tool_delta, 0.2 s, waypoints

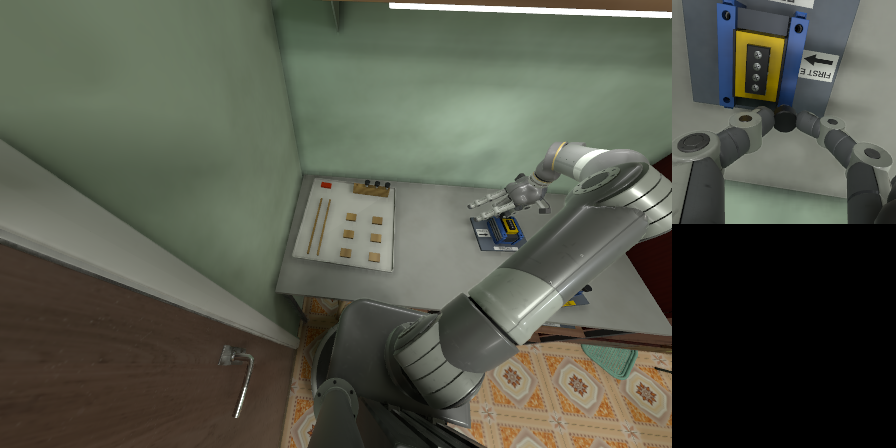R 662 728 508, 0 100 0, -100 0 -8, 18, tips 0 -21 176, 30 126 155, 0 21 177, -30 126 155. Base. Camera 836, 0 85 53, 100 0 0

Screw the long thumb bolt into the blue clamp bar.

R500501499500500552485t500516493i500500500m500480492r500500500 B500500500
